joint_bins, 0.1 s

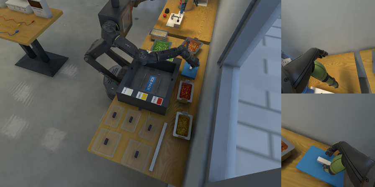R joints 73 20 -68 56 58 -54 47, 701 -91 66, 1 35 -94, 100 -8 -1, 35, tips 15 21 124, 23 71 126, 6 72 126, -10 40 66, -21 39 59. L joints 66 63 -38 102 48 -84 51, 562 407 257, 27 -2 -96, -88 -42 -24, 96, tips 15 12 123, 21 -106 124, 4 -106 125, -13 -107 122, -28 -104 102. Torso joints 317. Base. Camera 588 -1110 1065, -17 51 -84, 95 31 -1

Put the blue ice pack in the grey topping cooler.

129 128 121 126 132 134 129 93 128 128 128 128 128 128 128 128 128 128 128 128 128 128 128 128 128 128 128 128 128 128 255 128 128 128 128 128 128 128 128 128 128 128 128 128 128 128 128 128 128 128
